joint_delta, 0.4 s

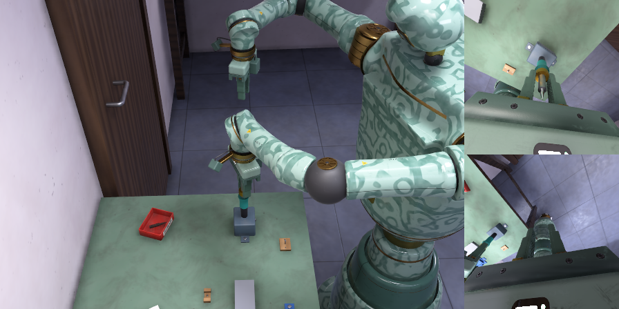R joints 107 82 -93 122 -125 118 -144, 364 -384 1079, 0 -1 -100, -58 -81 1, 26. L joints 90 -13 -99 63 118 -97 110, 447 -125 955, 0 0 -100, 7 -100 0, 23. Torso joints 363. Base. Camera 714 790 1932, -19 -72 -67, -96 28 -4

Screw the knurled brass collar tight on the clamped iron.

R499501499498500499498500 L454499566490456437021477 B500500500
